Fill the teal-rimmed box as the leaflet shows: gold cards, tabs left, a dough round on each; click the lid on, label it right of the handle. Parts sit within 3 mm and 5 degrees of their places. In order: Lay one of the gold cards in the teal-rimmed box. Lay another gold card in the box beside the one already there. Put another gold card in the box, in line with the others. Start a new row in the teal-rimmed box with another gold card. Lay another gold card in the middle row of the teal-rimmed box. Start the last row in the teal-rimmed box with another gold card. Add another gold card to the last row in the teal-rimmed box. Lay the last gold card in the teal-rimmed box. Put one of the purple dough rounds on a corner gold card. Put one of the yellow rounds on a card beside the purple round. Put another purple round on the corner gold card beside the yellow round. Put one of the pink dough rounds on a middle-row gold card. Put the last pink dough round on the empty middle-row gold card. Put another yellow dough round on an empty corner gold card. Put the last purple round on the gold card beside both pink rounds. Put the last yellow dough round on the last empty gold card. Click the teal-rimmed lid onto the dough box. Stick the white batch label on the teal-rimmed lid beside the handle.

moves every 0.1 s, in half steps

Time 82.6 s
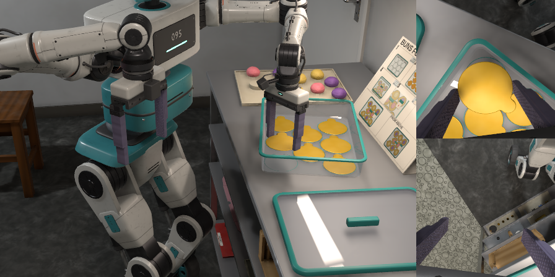C529 R458659521500600500553500585128e385606526 L549707610501600499436501577093e560631685

L502538501
L501552498
L500556500
L500544500
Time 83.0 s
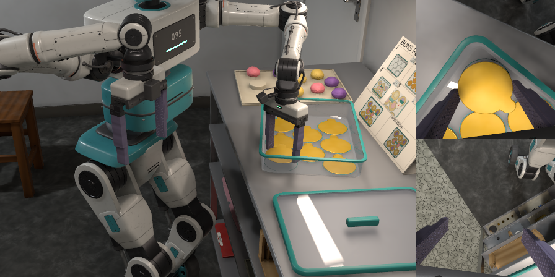C529 R458659521500600500553500585128e385606526 L549718610500600499436501577093e560635684

L501530498500500500500
L500520500
L500514500
L500508500
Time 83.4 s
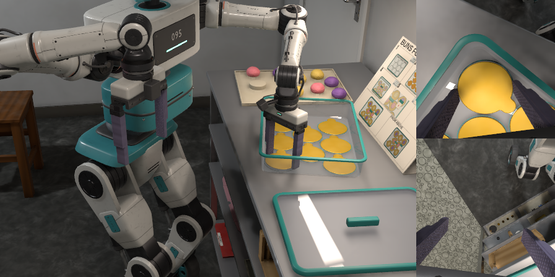C529 R458659521500600500553500585128e385606526 L549722610500600499436501577093e560638683

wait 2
L500500500500500500504
hold
L500498500
L500480500
L500454500
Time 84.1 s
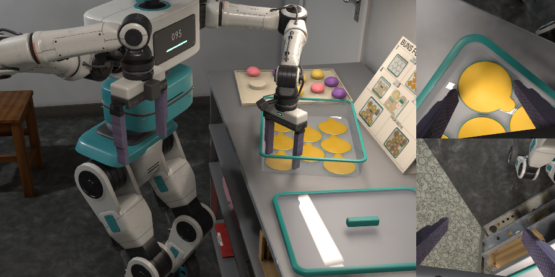C529 R458659521500600500553500585128e385606526 L549720610500600499436501577097e560638683

Re500498500 L502422505e502456512
L505400515500502500500
L522410548500508500500
L538436584502512501500
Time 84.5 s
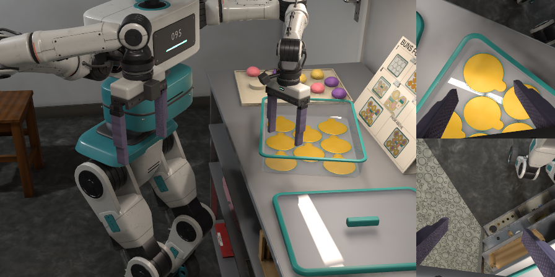C529 R458659521500600500553500585128e385606526 L551702614501600498438502578097e561628690

L548466605502514501500
L552486613502516501500
L553496616502518501500e475502613
L553500616502520501500e467502603
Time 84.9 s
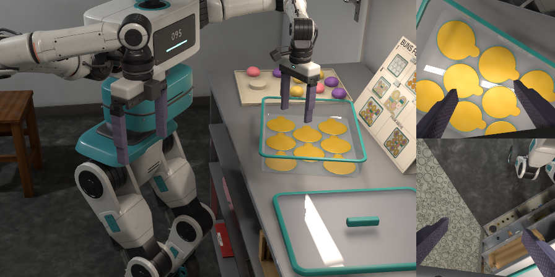C529 R458659521500600500553500585128e385606526 L563697638501600498448502585097e557628715

L551502615502520501500e461508598
L554502614503520499500e456508588
L554502614503522499500e452508582
L554500614503524499500
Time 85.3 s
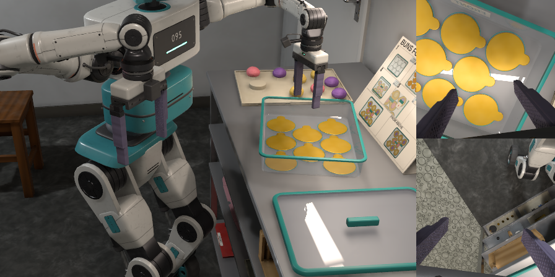C529 R458659521500600500553500585128e385607526 L574697664500600498462502593097e547630735

L553500616503522499500
L551502615502522501500
L552502613502524501500
L554500614503524499500
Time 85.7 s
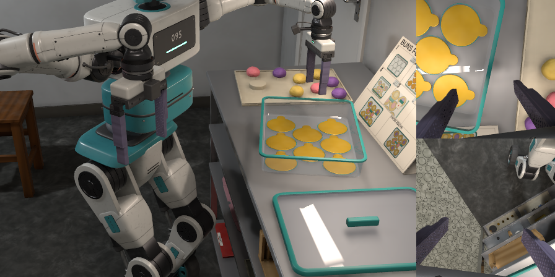C529 R458659521500600500553500585128e385607526 L584697686500600498477502597097e538633747

L553500616503522499500
L553502616501520498500e477498521
L554502614501520498500
L554502612503518499500
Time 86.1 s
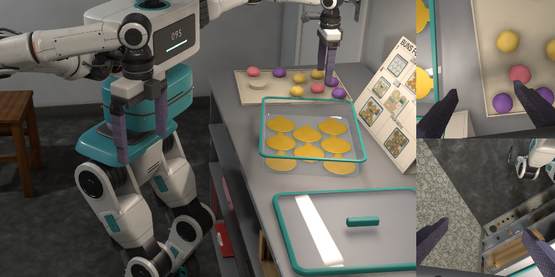C529 R458659521500600500553500585128e385606526 L597697714500600498495502600097e532633752

L553504611503516499500
L552506607503514497500
L547512594501512496500
L539516576501510498500
